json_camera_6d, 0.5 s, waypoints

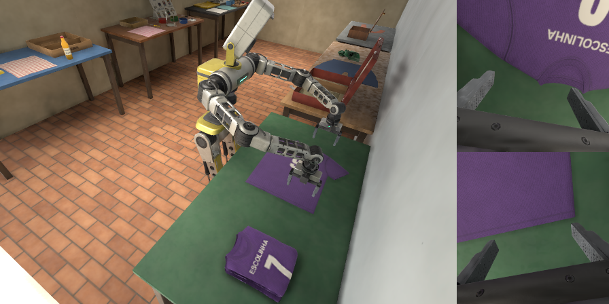R 337 166 1100, -5 74 67, 86 38 -35, 110. L 558 -73 1382, -6 74 67, -85 -38 35, 110. Base. Camera 1752, 5 -74 -67
{"right": {"position": [0.337, 0.166, 1.100], "rotation": [0.515, -0.556, 0.652, 0.856, 0.381, -0.351], "gripper": 0.110}, "left": {"position": [0.558, -0.073, 1.382], "rotation": [-0.517, 0.551, -0.655, -0.854, -0.385, 0.350], "gripper": 0.110}, "base": [0.000, 0.000, 0.000]}

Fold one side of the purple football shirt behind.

{"right": {"position": [0.337, 0.185, 1.114], "rotation": [0.518, -0.555, 0.652, 0.854, 0.382, -0.354], "gripper": 0.074}, "left": {"position": [0.560, -0.054, 1.400], "rotation": [-0.517, 0.551, -0.655, -0.854, -0.385, 0.350], "gripper": 0.074}, "base": [0.000, 0.000, 0.000]}
